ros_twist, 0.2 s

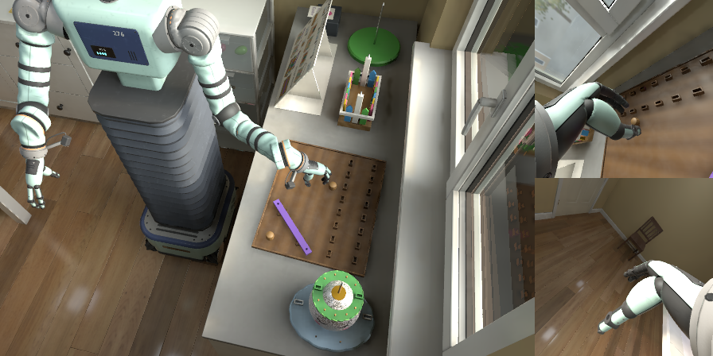R 456 -101 338, 0 0 -100, 100 0 0, 81, tips 13 -10 103, 18 89 104, 3 90 105. L 184 622 175, -1 5 -100, 40 -91 -5, 37, tips 13 -15 105, 18 -64 106, 4 -64 105. Base. Camera 924 660 1405, -50 -14 -85, -22 98 -3

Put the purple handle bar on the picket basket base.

right_twist: {linear: {x: -0.003, y: 0.004, z: 0.000}, angular: {x: 0.00, y: 0.00, z: 0.00}}
right_gripper: {position: 0.081}
right_thumb: {thumb_x: 0.000, thumb_y: 0.000, thumb_z: 0.000}
right_index: {index_x: 0.000, index_y: 0.000, index_z: 0.000}
right_middle: {middle_x: 0.000, middle_y: 0.000, middle_z: 0.000}
left_twist: {linear: {x: 0.090, y: -0.038, z: -0.029}, angular: {x: 0.00, y: 0.00, z: 0.13}}
left_gripper: {position: 0.037}
left_thumb: {thumb_x: 0.000, thumb_y: 0.000, thumb_z: 0.000}
left_index: {index_x: 0.000, index_y: 0.000, index_z: 0.000}
left_middle: {middle_x: 0.000, middle_y: 0.000, middle_z: 0.000}
cmd_vel: {linear: {x: 0.000, y: 0.000}, angular: {z: 0.00}}
